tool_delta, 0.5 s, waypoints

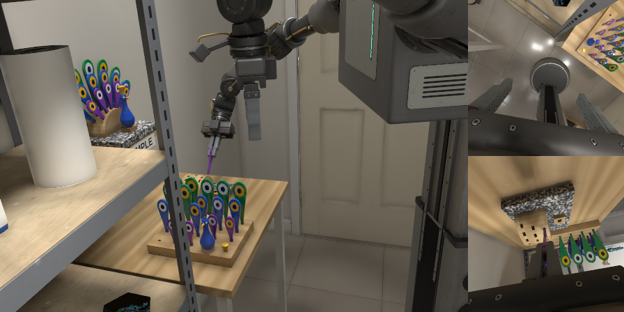R -119 529 1328, -25 66 -70, 94 0 -33, 5. L 17 223 697, 0 100 0, -1 0 100, 110. Base. Camera 663, -3 38 92, 100 8 0

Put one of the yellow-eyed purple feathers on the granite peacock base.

R499499507500500500495 L501500500 B500500500
